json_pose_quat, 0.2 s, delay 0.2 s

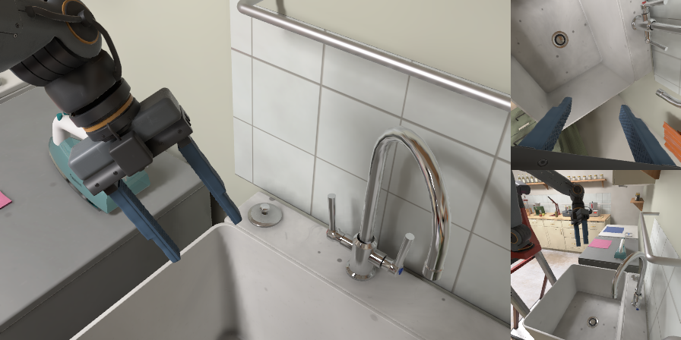R 520 -42 1173, 23 -47 -85, 76 -46 46, 75. Camera 175 -418 1685, 59 50 -64, 64 -77 0
{"arm": {"position": [0.520, -0.042, 1.173], "rotation": [0.271, 0.856, 0.441, -0.008], "gripper": 0.075}}

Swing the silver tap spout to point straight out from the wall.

{"arm": {"position": [0.562, -0.116, 1.151], "rotation": [0.187, 0.950, 0.227, 0.105]}}
